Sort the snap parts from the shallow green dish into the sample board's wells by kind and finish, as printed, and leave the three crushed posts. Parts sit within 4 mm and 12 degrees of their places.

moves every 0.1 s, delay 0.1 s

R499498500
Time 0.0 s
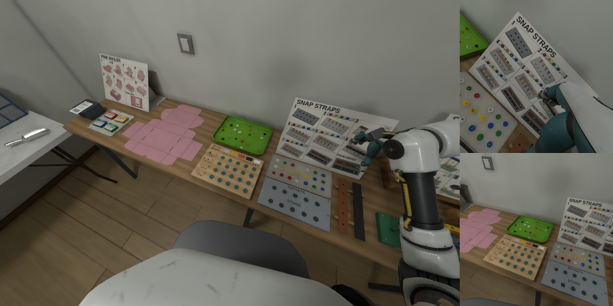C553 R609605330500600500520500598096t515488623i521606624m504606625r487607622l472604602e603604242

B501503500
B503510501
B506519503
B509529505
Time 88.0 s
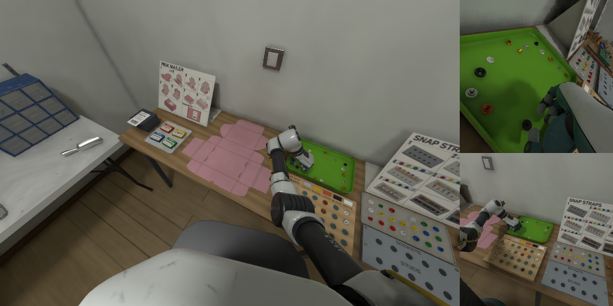C553 R587667356500600500598500478012t517528607i517566608m506543574r490540566l479539560e541610283

R498512499
R499510499
R500506500
hold
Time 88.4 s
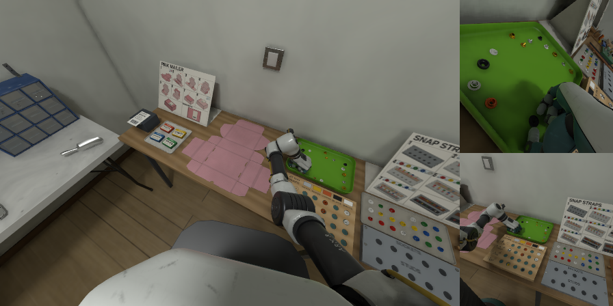C553 R586672356500600500598500478012t517528607i517566608m506543574r490540566l479539560e542610284

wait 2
Rt501505499i501495500
hold
Rt500505500
Rt500502500i500495500
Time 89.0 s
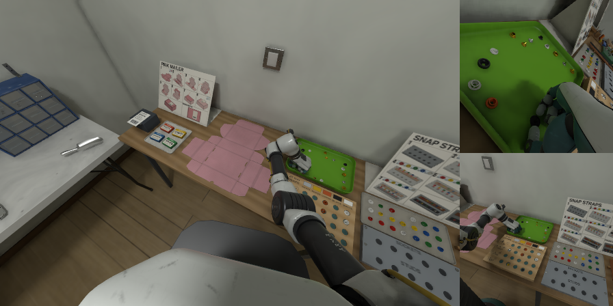C553 R586672356500600500598500478007t518531606i518563608m506543574r490540566l479539560e542609284

Rt500498500i500499500
Rt500501498i500497498m500500498r500500498l500500498
Rm500500497r500500497
Rt501504499i501496499m500500497l500500497
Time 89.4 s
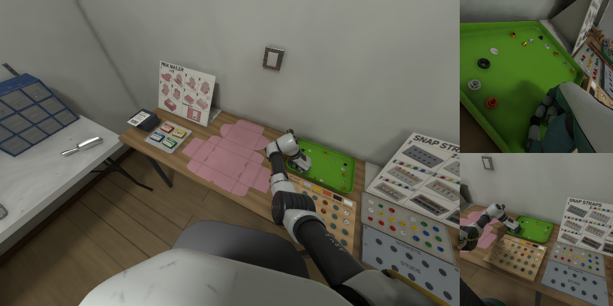C553 R586672356500600500598500478006t517531606i518561607m507543573r490540565l479539559e542609284

Rm500500497r500500497
Rt500503499m500500497r500500497l501501498
Rm500500497l501501498
R499498499i500496498m500500497r500501497l500501498
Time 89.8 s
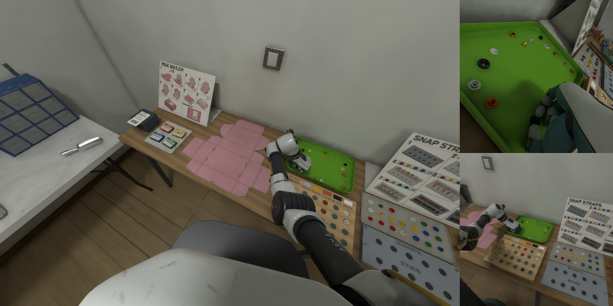C553 R587672356500600500598500478005t518532606i519561608m507543569r490540561l479540556e542609284

R499490499
R500482498
R505475488501496500500m500501499r500501499l500500499
R511475475500491500500
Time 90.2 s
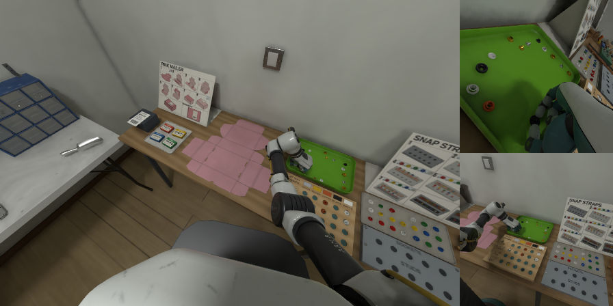C553 R587668355500600500598500478005t518532606i518561608m507543567r490541559l478541554e542610283

R518483461500486500500
R523492452500482500500
R525499448500481500500
R526499448500481499500
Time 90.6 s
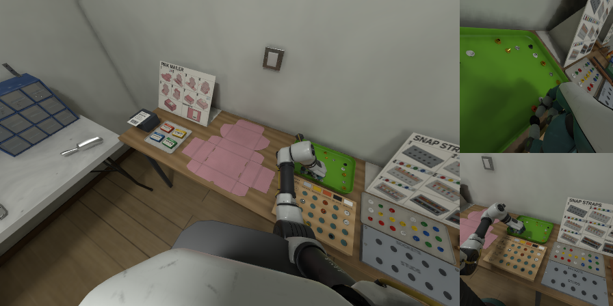C553 R595662339499600501600501499005t518532606i518561608m507544566r490542559l478541553e543622267

R525498450500481499500
R524499450500481499500
R524499450500482500500
R522499454500483500500
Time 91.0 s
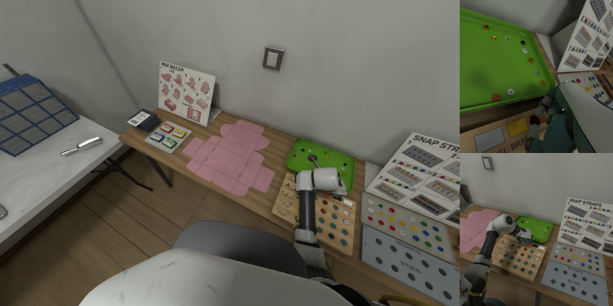C553 R605663318500600501596500526005t518532606i518561608m507544566r490542559l478541553e552630241

R518501461499485500500
R514504469499488500500
R508508483500494500500
R503510493500497500500
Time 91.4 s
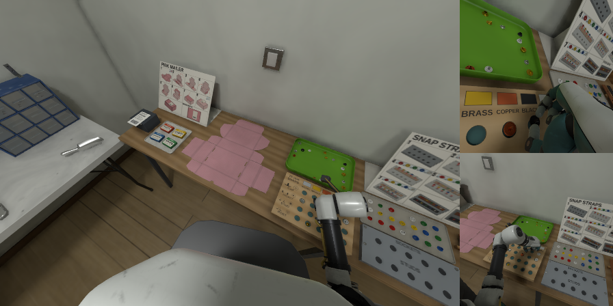C553 R612664304500600500589500545005t518532606i518561608m507544566r490542559l478541553e566627218

hold
R499502501500500500500
hold
hold
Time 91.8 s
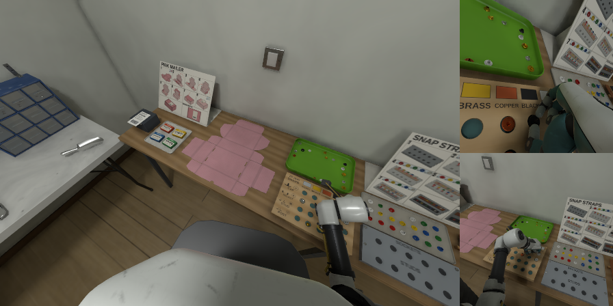C553 R613667303500600500589500546005t518532606i518561608m507544566r490542559l478541553e568626214

R500498500
Rt500501499i501498499
R499500501t500501500i500499500
Rt500498500i500502500
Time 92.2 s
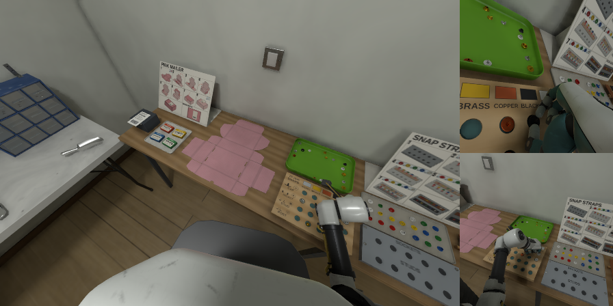C553 R613667303500600500589500546005t518532606i518561608m507544566r490542559l478541553e568626214

R499500501t500496502i499504500
R499496501500499500500t500496501
R499489502500497500500t500498500m500500502r500499502l500500501
R500487505500493500500t500500499m500499503r500500502l500500502
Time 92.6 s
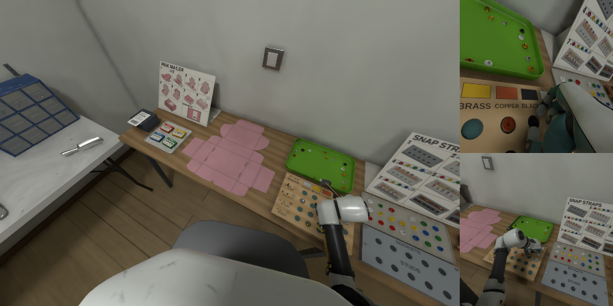C553 R613666303500600500588500547011t518528608i518564608m507544566r490542559l478541553e568626214

R500489508500488500500m500499505r500500502l501499504
R499493512500483500500m500499505r500500502
R499496513500481500500m500500504r500500502l501499503
R499497514500480499500m500500503r500500502l500499502
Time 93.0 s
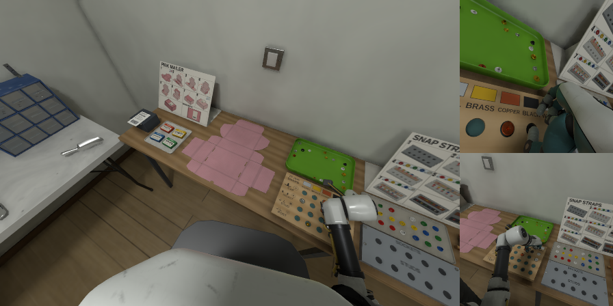C553 R613663307500600500578500562010t518529607i517565608m507543572r490541561l479540557e573624214

R499497514500480500500r500500502l500500502
R499498514501480500500r500500502
R499498513501480500500r500500502
R498499513500480500500
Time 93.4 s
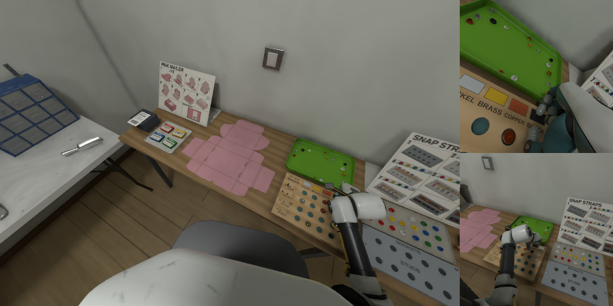C553 R613663312500600500557500582010t518529607i517565608m507543574r490541564l478539559e579622214

R498498514500480500500r500499501
R499499514500480500500r500499501
R499498513500480500500
R499498513500480500500
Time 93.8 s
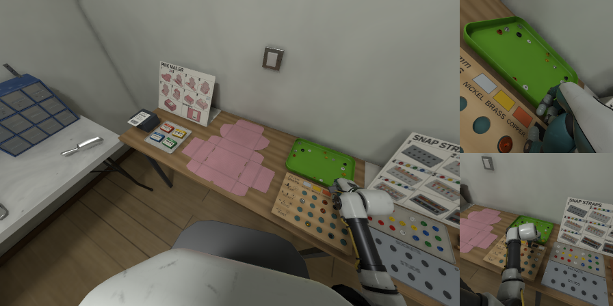C553 R613663318500600500532500595010t518529607i517565608m507543574r490541565l478539559e584620217

R499498514501480500500
R498499514501480501500
R498498513500480500500
R498498513500480500500
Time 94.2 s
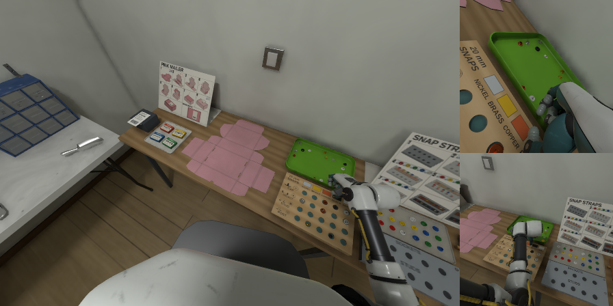C553 R612663323500600500503500600010t518529607i517565608m507543574r490540566l479539559e589617222

R498498513500480500500
R499498513500479500500
R499498513500480500500
R498499513500480500500
